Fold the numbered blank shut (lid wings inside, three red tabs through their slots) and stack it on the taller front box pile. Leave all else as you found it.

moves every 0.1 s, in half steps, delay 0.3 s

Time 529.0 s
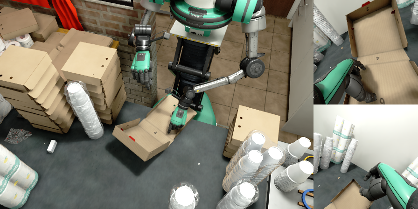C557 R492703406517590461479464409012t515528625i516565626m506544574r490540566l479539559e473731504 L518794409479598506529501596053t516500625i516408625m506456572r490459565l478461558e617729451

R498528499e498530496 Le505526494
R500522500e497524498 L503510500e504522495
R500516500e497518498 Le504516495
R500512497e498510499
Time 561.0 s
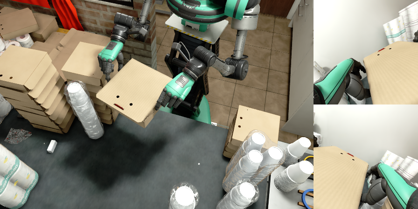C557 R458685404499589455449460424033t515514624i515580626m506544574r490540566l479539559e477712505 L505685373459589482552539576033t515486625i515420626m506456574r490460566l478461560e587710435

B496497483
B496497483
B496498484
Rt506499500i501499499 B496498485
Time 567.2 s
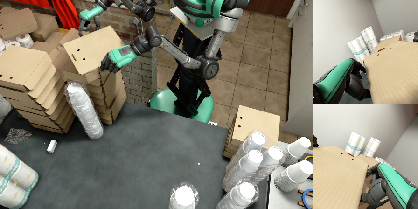C557 R423684464480589459422460452033t515514625i515580625m506544574r490540566l479539559e482712547 L452685416455589501579539547033t515486624i515420626m506456574r490460566l478461560e554710437

Lt506498500 B503501491
B501500494
hold
Ri500500501
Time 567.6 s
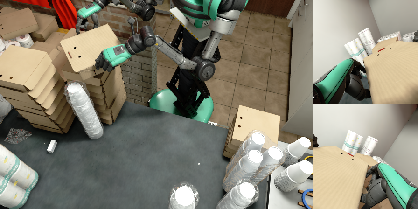C557 R420685467478589460420460455033t515514624i515580625m506544574r490540566l479539559e482712547 L447685418455589502580539545033t515486624i515420625m506456574r490460566l478461560e550710436

Rt505500501
hold
Lt506499500
hold
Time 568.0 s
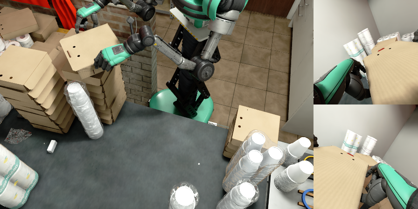C557 R420684467478589460420460455033t515514624i515580625m506544574r490540566l479539559e482712548 L447684418455589503580539544033t515486624i515420625m506456574r490460566l478461560e550710436

hold
hold
R500500497500498500500 L500500507502496501500
R495502496500494500500 L501502508502494501500
R489504494500490500500 L503502510502490501500
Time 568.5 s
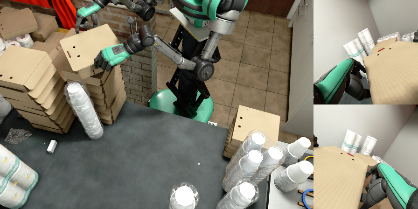C557 R420684467478589460420460455033t515514624i515580625m506544574r490540566l479539559e482712548 L447685418455589503581539544033t515486624i515420625m506456574r490460566l478461560e550710436

R488506493498488499500 L503504512500488500500
R486506492498486499500 L504506515500486500500
R484506491500486500500 L505506516500484500500i500500501
R484506491500484500500i501499500 L505506516500484500500
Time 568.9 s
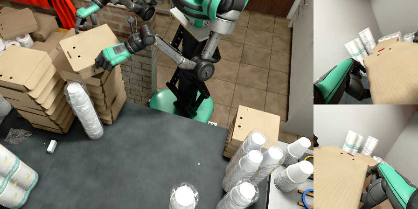C557 R418685467480589460422461451033t515514624i515580625m506544574r490540566l479539559e481711549 L448685419454589501578539549033t515486624i515420625m506456574r490460566l478461560e550711437

R483506490498484499500 L505506516502484501500
R482508487498482499500 L506506519503482500500
R482508487498480499500 L505506521500480500500
R482506487498480499500 L503506522500480500500
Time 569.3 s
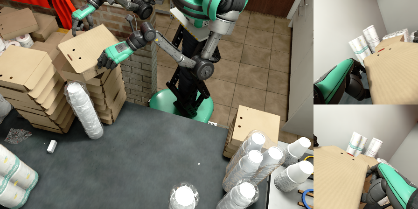C557 R415686465485589458428461443033t515514624i515580625m506544574r490540566l479539559e477710549 L450687421455589495572540556033t514486624i515420626m506456574r490460566l478461560e551713441

R481506486500480500500 L503506522500478500500
R482506484499480502500 L505504524500478500500
R482506484497478500500 L502504524500478500500i501501499
R482504484498478499500 L502504524502480501500
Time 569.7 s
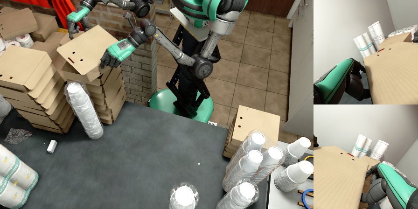C557 R411688463491589456436461433033t515514624i515580625m506544574r490540566l479539559e473707550 L451688424456589490564539566033t514486624i515420626m506456574r490460566l478461560e550715445

R483504483498480499500 L501504526503480500500
R485504484498480499500t505500500 L499502524501480498500t507499501i501500500
R485504484500480500500i500500501 L497502525500480500500
R485504484500480500500i499500500 L497502525500480500500
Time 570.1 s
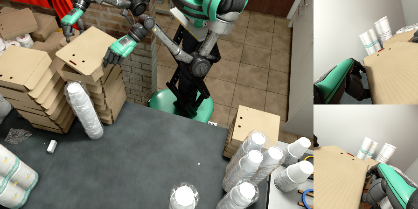C557 R407689460498589455447461425033t515514624i515580625m506544574r490540566l479539559e469702548 L453689428458589483553539575033t514486624i515420625m506456574r490460566l478461560e548715449

R486504482498480499500t505500501i500499500 L495502524500480500500
R486502485498482499500i501500500 L493502522500482500500
R485502487500484500500 L491502523500484500500t507499500i500500501
R487502488500486500500t506501500i501501500 L489502522500486500500
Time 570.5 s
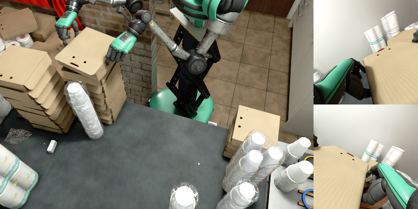C557 R403690457504589455459461418033t514513624i514579626m506544574r490540566l479539559e464697546 L453690432461589478542539582033t515486625i515420625m506456574r490460566l478461560e544715453

R486502489498486499500 L489502519499486502500
R487502491498488499500 L487502518499488502500t507499499i501501500
R489502492500490500500 L487500518502490501500
R493502492500492500500 L491500513502492501500
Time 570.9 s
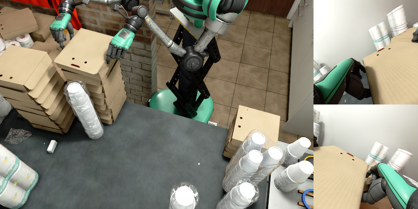C557 R400691454509589456468461414033t514514625i515580626m506544574r490540566l479539559e461690543 L452691435464589473532539586033t515486625i515420626m506456574r490460566l478461560e540714457

L492500507500496500500
L495500504
hold
Rt506500500
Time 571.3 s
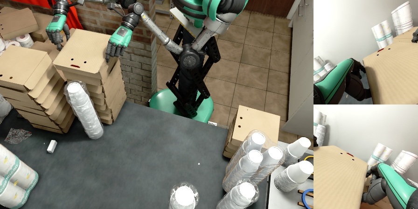C557 R397691453512589457474461412033t514514625i515580626m506544574r490540566l479539559e459686541 L451691437466589471526539588033t515486624i515420626m506456574r490460566l478461560e538713459

R503500500
R503502500 L498500503
R504504501 L498502503
R506506499 L499504504t506498501
R506506499t506500500 L499506504
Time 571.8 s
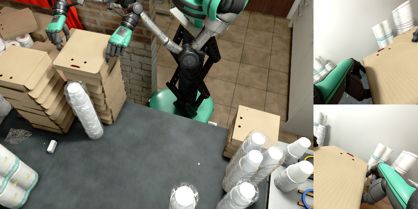C557 R397691453512589457474461412033t514514624i515580626m506544574r490540566l479539559e459686541 L451691437466589471526539588033t515486624i515420626m506456574r490460566l478461560e538713459

R506506499 L500506503
R504506501i501499500 L499506502
R504508501i501499499 L498506503
R503508500 L498508503t505499500
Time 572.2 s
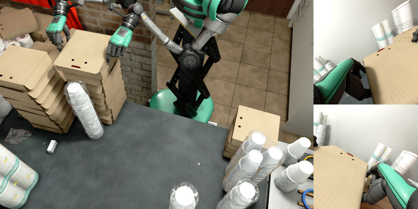C557 R397692453512589457474460412033t514514624i515580625m506544574r490540566l479539559e459687541 L451692438466589471526539588033t515486625i515420626m506456574r490460566l478461560e539714459

R503508500 L498508503
R503506500
R503506500 L496504502
Ri500500501
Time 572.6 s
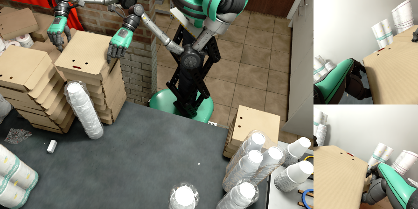C557 R397694453512589457474460412033t515514624i515579625m506544574r490540566l479539559e460688542 L452694438466589471526539588033t515486625i515420626m506456574r490460566l478461560e540714459

Li500501500
hold
Lt504500499
hold
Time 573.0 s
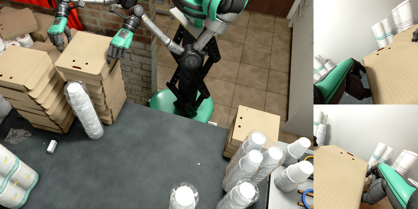C557 R397694453511589456474460412032t515514624i515580625m506544574r490540566l479539559e460688542 L452694438466589471526539588032t515485624i515420626m506456574r490460566l478461560e540715459

R499502504 L503502500
R493502510t505499500 L512502497t504501500i500500499
R490502517t504497500i500502500e490496517 L521502495t503503500i500498499
R489498524t502498500i500501500e488498526 L525500496t501502501i500499500
R491496533t497496500i500504500e491502526 L527502497t497504501i500496501
R494498535t496500500i500501500 L526502499t497500501i500500501
